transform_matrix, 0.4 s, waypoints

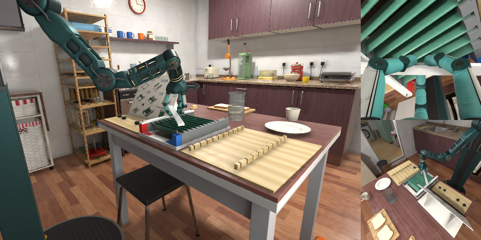R 504 -231 111, -3 3 -100, -87 -50 1, 23, tips 0 -16 149, 13 8 149, -24 14 153. Base. Camera -55 -935 322, 61 75 -26, 77 -64 -2
matrix: 0.501 -0.865 -0.026 0.504 -0.865 -0.501 0.026 -0.231 -0.036 0.009 -0.999 0.111; gripper: 0.023; thumb: 0.000 -0.016 0.149; index: 0.013 0.008 0.149; middle: -0.024 0.014 0.153
base: 0.000 0.000 0.000

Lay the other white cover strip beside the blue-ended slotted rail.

matrix: 0.005 -1.000 -0.012 0.538 -1.000 -0.006 0.027 -0.313 -0.027 0.012 -1.000 0.110; gripper: 0.008; thumb: 0.000 -0.011 0.147; index: 0.004 0.002 0.144; middle: -0.003 0.002 0.143
